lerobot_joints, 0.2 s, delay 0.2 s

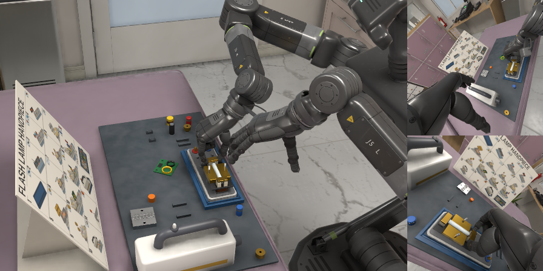R joints 127 41 -107 123 62 -77 90, 525 -127 79, -1 -1 -100, 100 -5 -1, 12, tips 15 26 124, 15 61 125, 6 45 63, -10 43 56, -22 42 51. L joints 127 48 -70 104 98 -84 21, 521 148 291, 0 0 -100, -77 64 0, 96, tips 15 12 123, 21 -106 124, 4 -106 125, -13 -107 122, -28 -104 102. Torso joints 98. Camera 922 867 950, -28 -75 -60, -94 33 3
{"right_j1.pos": 126.7, "right_j2.pos": 40.9, "right_j3.pos": -106.9, "right_j4.pos": 123.4, "right_j5.pos": 62.0, "right_j6.pos": -76.9, "right_j7.pos": 90.0, "right_grip.pos": 12, "right_thumb_x.pos": 15.0, "right_thumb_y.pos": 26.3, "right_thumb_z.pos": 124.2, "right_index_x.pos": 15.3, "right_index_y.pos": 61.3, "right_index_z.pos": 125.3, "right_middle_x.pos": 6.5, "right_middle_y.pos": 45.0, "right_middle_z.pos": 62.7, "right_ring_x.pos": -10.0, "right_ring_y.pos": 43.2, "right_ring_z.pos": 55.6, "right_little_x.pos": -21.7, "right_little_y.pos": 41.9, "right_little_z.pos": 51.0, "left_j1.pos": 126.5, "left_j2.pos": 47.9, "left_j3.pos": -69.8, "left_j4.pos": 103.8, "left_j5.pos": 98.3, "left_j6.pos": -84.4, "left_j7.pos": 21.0, "left_grip.pos": 100, "left_thumb_x.pos": 15.1, "left_thumb_y.pos": 12.0, "left_thumb_z.pos": 123.1, "left_index_x.pos": 21.1, "left_index_y.pos": -105.7, "left_index_z.pos": 124.2, "left_middle_x.pos": 4.0, "left_middle_y.pos": -106.2, "left_middle_z.pos": 125.3, "left_ring_x.pos": -12.5, "left_ring_y.pos": -106.9, "left_ring_z.pos": 121.5, "left_little_x.pos": -28.1, "left_little_y.pos": -104.4, "left_little_z.pos": 102.2, "t1.pos": 97.9}

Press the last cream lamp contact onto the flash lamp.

{"right_j1.pos": 125.5, "right_j2.pos": 40.6, "right_j3.pos": -107.3, "right_j4.pos": 123.2, "right_j5.pos": 60.8, "right_j6.pos": -76.6, "right_j7.pos": 90.6, "right_grip.pos": 0, "right_thumb_x.pos": 17.0, "right_thumb_y.pos": 47.4, "right_thumb_z.pos": 117.8, "right_index_x.pos": 18.5, "right_index_y.pos": 40.9, "right_index_z.pos": 117.5, "right_middle_x.pos": 6.4, "right_middle_y.pos": 44.4, "right_middle_z.pos": 62.9, "right_ring_x.pos": -10.3, "right_ring_y.pos": 42.7, "right_ring_z.pos": 55.7, "right_little_x.pos": -21.0, "right_little_y.pos": 41.1, "right_little_z.pos": 51.7, "left_j1.pos": 126.5, "left_j2.pos": 47.8, "left_j3.pos": -69.8, "left_j4.pos": 103.6, "left_j5.pos": 98.3, "left_j6.pos": -84.4, "left_j7.pos": 20.9, "left_grip.pos": 100, "left_thumb_x.pos": 15.1, "left_thumb_y.pos": 12.0, "left_thumb_z.pos": 123.1, "left_index_x.pos": 21.1, "left_index_y.pos": -105.7, "left_index_z.pos": 124.2, "left_middle_x.pos": 4.0, "left_middle_y.pos": -106.2, "left_middle_z.pos": 125.3, "left_ring_x.pos": -12.5, "left_ring_y.pos": -106.9, "left_ring_z.pos": 121.5, "left_little_x.pos": -28.1, "left_little_y.pos": -104.4, "left_little_z.pos": 102.2, "t1.pos": 97.6}
